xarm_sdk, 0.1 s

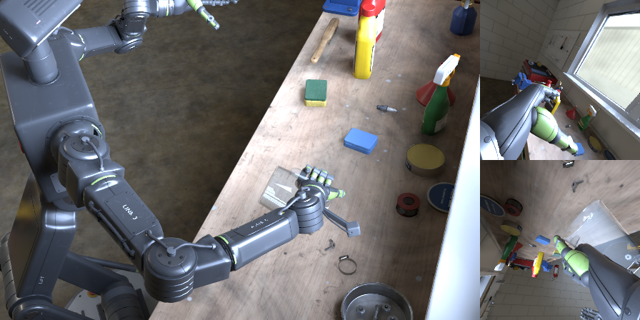R 562 -329 216, 75 63 21, -5 38 -92, 0, tips 65 95 80, 23 47 57, 5 45 53, -12 44 54, -29 47 66. L 492 126 381, 65 -66 -37, -75 -63 -20, 96, tips 15 12 123, 21 -106 124, 4 -106 125, -13 -107 122, -28 -104 102. Camera 54 -1158 1202, 23 67 -71, 92 -38 -6
right.set_servo_cartesian([561.7, -329.1, 216.1, -77.1, 18.5, -46.0])
right.set_gripper_position(0)
right.move_thumb(65.2, 95.1, 79.6)
right.move_index(22.8, 46.7, 57.3)
right.move_middle(5.2, 44.5, 53.4)
right.move_ring(-12.4, 44.1, 54.2)
right.move_little(-29.2, 46.6, 65.7)
left.set_servo_cartesian([492.4, 125.6, 381.1, -151.2, -65.2, -76.5])
left.set_gripper_position(850)
left.move_thumb(15.1, 12.0, 123.1)
left.move_index(21.1, -105.6, 124.2)
left.move_middle(4.0, -106.2, 125.3)
left.move_ring(-12.6, -106.9, 121.5)
left.move_little(-28.1, -104.4, 102.2)

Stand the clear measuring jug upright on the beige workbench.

right.set_servo_cartesian([559.2, -327.9, 219.6, -77.0, 16.6, -45.5])
right.move_thumb(64.5, 95.6, 79.5)
right.move_index(22.8, 47.8, 55.4)
right.move_middle(5.2, 46.1, 53.2)
right.move_ring(-12.5, 45.4, 52.7)
right.move_little(-29.2, 46.6, 64.9)
left.set_servo_cartesian([492.3, 125.8, 381.1, -151.1, -65.3, -76.6])
